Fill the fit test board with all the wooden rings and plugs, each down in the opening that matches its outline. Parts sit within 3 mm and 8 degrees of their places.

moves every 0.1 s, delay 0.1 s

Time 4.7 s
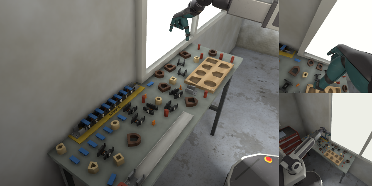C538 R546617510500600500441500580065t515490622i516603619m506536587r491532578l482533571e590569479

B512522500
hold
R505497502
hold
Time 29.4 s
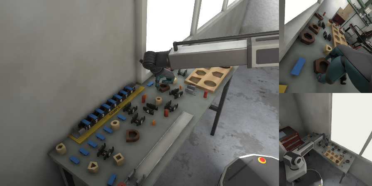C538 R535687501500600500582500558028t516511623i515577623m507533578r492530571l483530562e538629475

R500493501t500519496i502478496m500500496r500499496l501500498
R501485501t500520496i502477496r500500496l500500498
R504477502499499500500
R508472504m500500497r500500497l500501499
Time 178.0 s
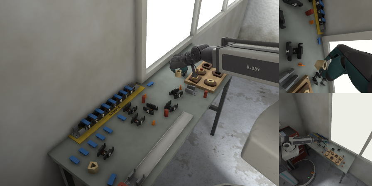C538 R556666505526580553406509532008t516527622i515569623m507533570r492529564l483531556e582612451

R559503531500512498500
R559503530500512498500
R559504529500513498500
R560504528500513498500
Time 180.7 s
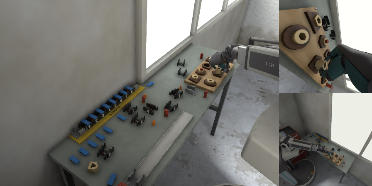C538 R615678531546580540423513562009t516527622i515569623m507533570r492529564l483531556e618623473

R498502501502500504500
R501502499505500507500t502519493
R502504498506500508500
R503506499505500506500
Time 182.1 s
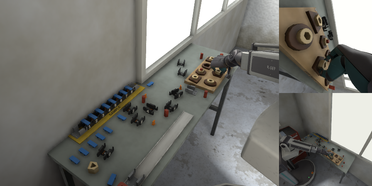C538 R616682530537581546422500563009t515527622i516570623m507533570r492529564l483531556e622628470

R500500500t500499500i500501500r500500499
Rr500500499
Rt500495500i500505500m500500501r501500500l500500501
Rt500493500i500506500m500502505r500500503l500501505
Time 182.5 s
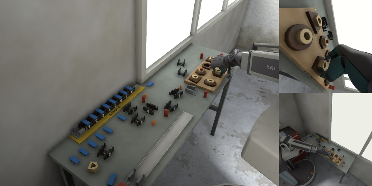C538 R616682530537581546422500563012t514525622i516572623m507533570r492529565l483531556e622628470

Rm500501510r499501509l500500505
Ri500502500m500502512l500501509
Rr500501506l500500505
R499495500t501498500m499502504r500501503l500500506
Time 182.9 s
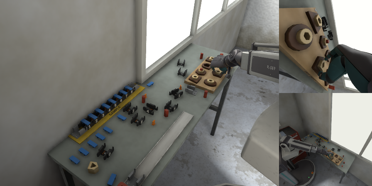C538 R616682530537581546422500563022t514519622i516578623m507534579r491529572l483531562e622628470

R497485499500499500500m499501503r500501503l500500505
R491479494499495501500i499500500m500501503r500501503
R481479485497488502500r500501502
R471483476495482503500m500501502l500501502
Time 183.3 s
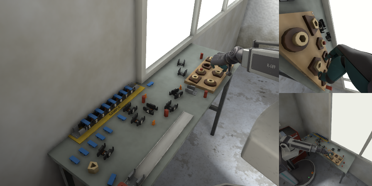C538 R614676529535581546420500561024t515517622i515578623m506536585r491531577l482531568e622623468

R462490469493476503500
R455495465492473503500
R453497462492472503500l500501501
R452497460491471503500
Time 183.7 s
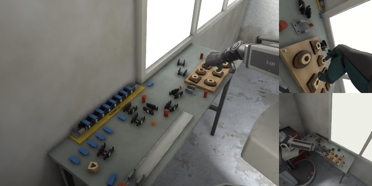C538 R599671517517586547405501533025t515517622i515578623m506536587r491531578l482532570e620617464

R451497460491470502500
R451498460491471501500
R451498460490472500500
R452498459491474499500
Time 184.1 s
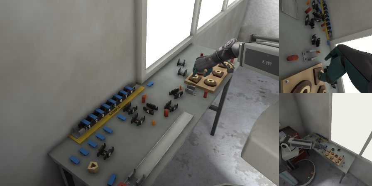C538 R577670499497592540400500491025t515517622i515578623m506536587r491531578l482532570e611614462

R452499459492475498500
R452499458492475498500
R452499458492476497500
R452499458493477497500
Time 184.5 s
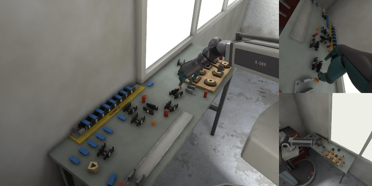C538 R557669481488596526410501456025t515517622i515578623m506536587r491531578l482532570e595612461

R452499457494478497500
R452500456494480497500
R452500455495481496500
R453500456495482496500
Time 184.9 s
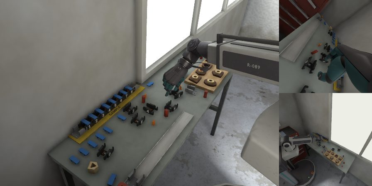C538 R537668461487598514429500430025t515517622i515578623m506536587r491531578l482532570e574611456

R454501455496484497500
R454502455496485497500
R454502454497486497500
R454502453497487497500
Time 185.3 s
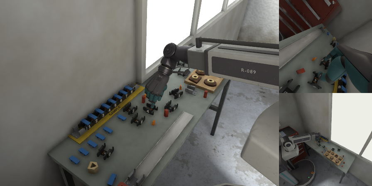C538 R518668442490599507448501415025t515517622i515578623m506536587r491531578l482532570e552611447

R455502452497488497500
R456502453498490498500
R455502452498491498500
R456502452498491498500
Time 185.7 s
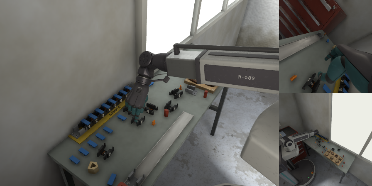C538 R499669421494600503463500407025t515517622i515578623m506536587r491531578l482532570e529612434

R457503452498492499500
R457503451499493499500
R458503451499494499500
R459503452499494499500
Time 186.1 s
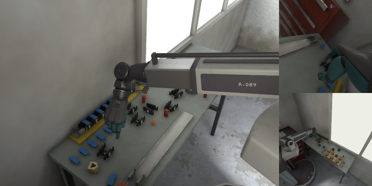C538 R481670400497600501475500403025t515517622i515578623m506536587r491531578l482532570e509613419

R464503456499495499500
R468503461499496499500
R474504468499497499500
R481506476499497500500
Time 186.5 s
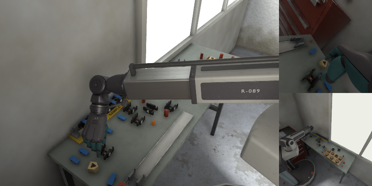C538 R466671381500600500482500402025t515517622i515578623m506536587r491531578l482532570e491615404

R487508484
R492508491
hold
R500501500
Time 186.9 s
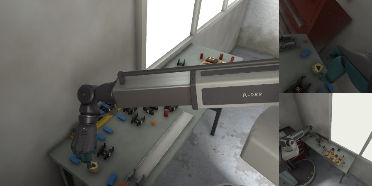C538 R459675373500600500485500401025t515517622i515578623m506536587r491531578l482532570e484618398

hold
hold
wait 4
R501510502500500499500t500503500i500501500
R501521503t500506500i500498500
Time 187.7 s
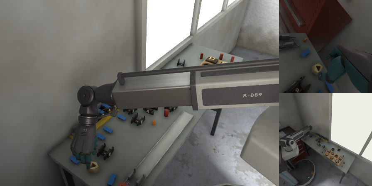C538 R459675373500600500485500401025t515517622i515578623m506536587r491531578l482532570e484618398

R501524503t500509500i500494500
R500519502t500511500i500492500
R500511501t500511500i500493500
Rt500503500i501492500
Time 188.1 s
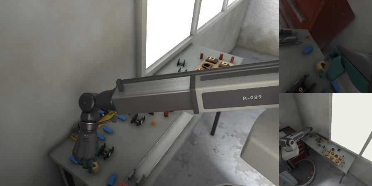C538 R460684374501600500485500401014t515525622i515573623m506536587r491531578l482532570e484626398

Rt500501499i501492499
Rt501508496i502486498m500499497r500499497l501500498
Rt502518493i502482496m500498496r500499496l501499496
Rt502521493i502482496m500498496r500499496l502499496
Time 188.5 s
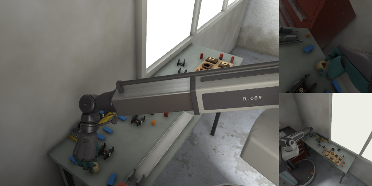C538 R460685373501600500485500401012t515525622i515568623m506536586r492531578l482532570e484627398

Rt502519494m500498496r500499496l502499496
Rm500498496r500499496l502500496
Rm500499496r500499496l501499496
Rm500499496r500499496l501499496
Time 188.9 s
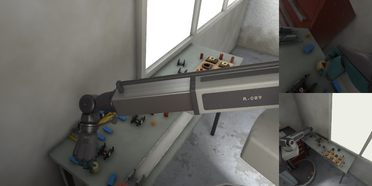C538 R460685373501600500485500401009t515527622i515568623m506534581r492530573l484531564e484627398

R500498501m500499496r500499496l500499496
R500491501m500499496r500499496
R501482502m500499496r500499496
R503473504m500499496r500500496l500501499
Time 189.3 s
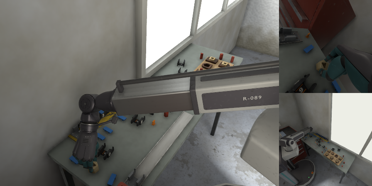C538 R460683373501600500485500401009t515527622i515568623m506533576r492529569l483530559e484625398

R507468509500501500500m500499496r500500496l500501499
R517469521500504500500
R528472535500506500500m500500497r500500497
R537482546500508500500
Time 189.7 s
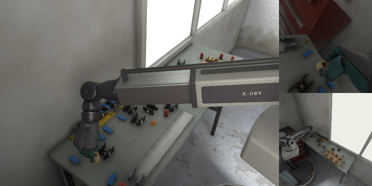C538 R463671378500600500483500402008t515527622i515568623m507532572r492528565l483531557e488615401

R541492551500509500500
R542497553500510499500
R543497553501511499500
R544498554501513500500
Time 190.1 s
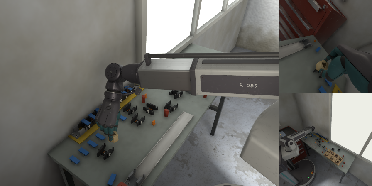C538 R479666398500600500470500405008t515527622i515568623m507532570r492528565l483531557e507610418

R544498554501514500500
R543498555501515499500
R543498555501516499500
R544499554501518499500
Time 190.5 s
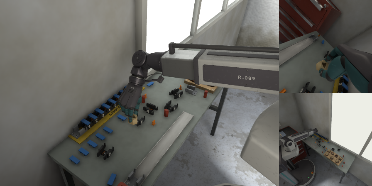C538 R498665420500600500451500413008t515527622i515568623m507532570r492528565l483531557e529609434

R543500553502519499500
R543500554502521499500
R543500554501523499500
R543500554501526499500
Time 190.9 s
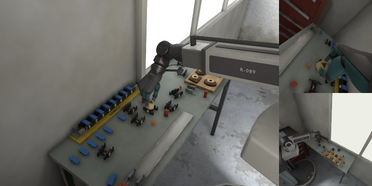C538 R516664443500600501429501430008t515527622i515568623m507532570r492528565l483531557e550608448

R544500555502528498500
R543501554502530498500
R543501554502532498500
R542501553502533498500
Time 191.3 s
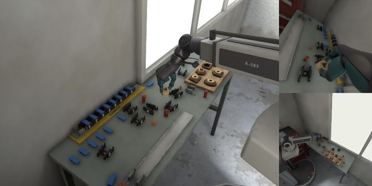C538 R534664465502600502407503463008t515527622i515568623m507532570r492528565l483531557e571607458

R540502551502533498500
R538502549501534498500
R537502547501535498500
R535502545501534498500
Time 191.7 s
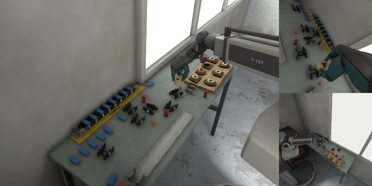C538 R551664486505600500401505511008t515527622i515568623m507532570r492528565l483531557e587607465

R535503544501534498500
R533503543501534498500
R532502542501535497500
R531502541501535497500
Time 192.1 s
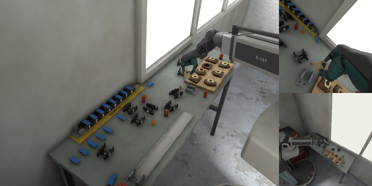C538 R566665504507600497418507557008t515527622i515568623m507532570r492528565l483531557e595607470

R531503541501534498500
R530503540500534498500
R529502539500534498500
R529502538500534498500
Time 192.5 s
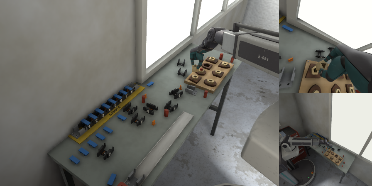C538 R579666521507599492456510589008t515527622i515568623m507532570r492528565l483531557e598607478

R529503538500535498500
R528503538500534498500
R528503537499534498500
R527503535499533499500
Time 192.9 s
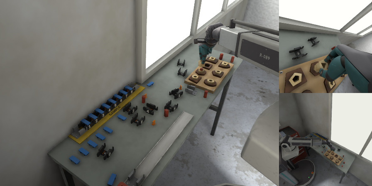C538 R592667536504599488504512599008t515527622i515568623m507532570r492528565l483531557e599608491

R525505533500531499500
R520510527500525499500
R515514521499519499500
R509516513499512499500
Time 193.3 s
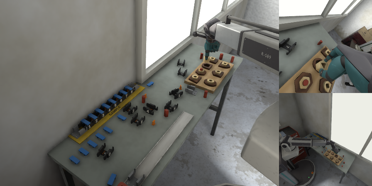C538 R602669549499599486545513588008t515527622i515568623m507532570r492528565l483531557e599610506

R504515506500505499500
R501510502
hold
hold
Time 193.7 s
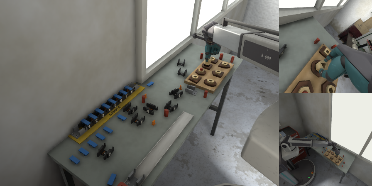C538 R605675552498599486555513583008t515527622i515568623m507532570r492528565l483531557e599615511

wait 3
R499500500
hold
R499501500
hold
hold
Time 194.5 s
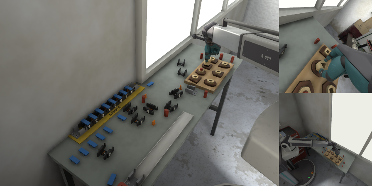C538 R604675552498599486555513583008t515527622i515568623m507532570r492528565l483531557e599615511

R501504501500502500500
R502507501501504500500
R502507501
R501505501
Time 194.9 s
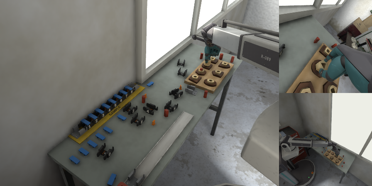C538 R605677552498599487557512581008t515527622i515568623m507532570r492528565l483531557e599617511

R500502502
R501502503t502517494l501500500
R500502501504500500500t502518494
R499502497509500499500
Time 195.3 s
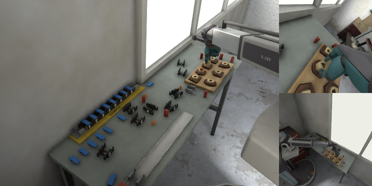C538 R605678553498599487558512581009t516526622i515568623m507532570r492528564l483531557e599618511

R499504496510500499500
R500506496508500499500
R500507498505500499500
R499507499
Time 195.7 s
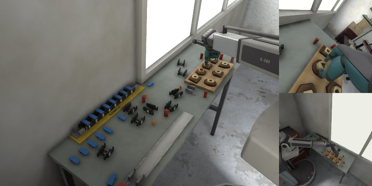C538 R605680552499600500558501582009t516526622i515568623m507532570r492528564l483531556e598622504

R499505500
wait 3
Rt500510498i501491499
Rt500499500i500499500r500500499
Ri500501500r500500501
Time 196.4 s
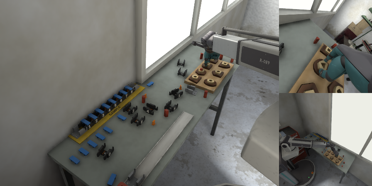C538 R605682552499600501558500582009t516526622i515568623m507532570r492528564l483531556e598624503

Rr499500500
Rt500500499i500501500r500500499
Rt500499500i500501500r500500499
Rt500495500i500505500m500500501r500500501l500500501
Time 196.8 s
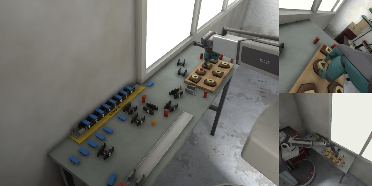C538 R605682552499600501558500582012t516524622i515570623m507532570r492528565l483531557e598624503

Rt500494500i500507500m500500503r499501506l499500505
Ri500505500m500502511l500499507
Rt500498500m500502508l499501507
Rm500501505r500501503l500501504
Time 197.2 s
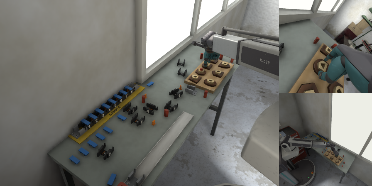C538 R605682552499600501558500582020t516519622i515576623m507532574r492529570l483530561e598624503

Rm500501506r500501503l500501503
R500496501t500504500i500494500m499503508r500502506l500502507
R501486502500499500500t499505500
R505479505500496500500l500501505
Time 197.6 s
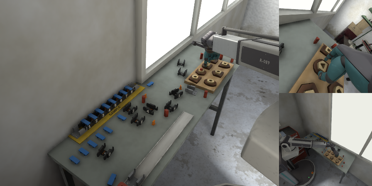C538 R605681552499600501558500582020t516519622i515575623m507534583r492530575l482531566e598623503

R512478513499490500500t500504500
R520482521499484500500
R526489527500480500500
R530495530500477500500
